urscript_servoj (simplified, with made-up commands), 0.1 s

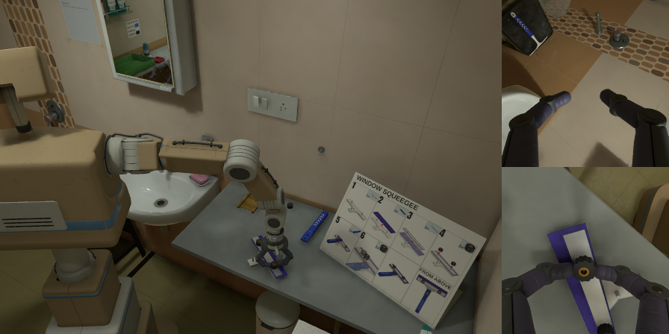R joints 61 104 -131 83 -20 14 -19, 11 -672 20, -1 0 -100, -7 100 0, 20, tips 0 -20 129, 0 16 129. L joints 19 46 -37 139 7 -85 -103, 452 286 271, 86 9 -51, 42 46 78, 35, tips 0 26 146, 0 -25 146. Torso joints 607. Base. Camera -891 -566 1076, 82 -3 -57, -4 -100 -1
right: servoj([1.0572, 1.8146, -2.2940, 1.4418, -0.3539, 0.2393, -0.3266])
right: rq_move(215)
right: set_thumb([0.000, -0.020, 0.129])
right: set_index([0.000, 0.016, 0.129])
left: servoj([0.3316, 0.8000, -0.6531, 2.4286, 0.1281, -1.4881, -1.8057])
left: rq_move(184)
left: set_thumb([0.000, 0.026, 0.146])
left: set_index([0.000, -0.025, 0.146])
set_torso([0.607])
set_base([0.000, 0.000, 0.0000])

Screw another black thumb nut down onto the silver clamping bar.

right: servoj([1.2084, 1.8392, -2.3593, 1.4262, -0.4420, 0.2275, 0.0715])
right: rq_move(245)
right: set_thumb([0.000, -0.017, 0.128])
right: set_index([0.000, 0.011, 0.128])
left: servoj([0.3322, 0.8022, -0.6548, 2.4278, 0.1236, -1.4864, -1.7984])
left: set_index([0.000, -0.026, 0.146])
set_base([0.000, 0.000, 0.0003])
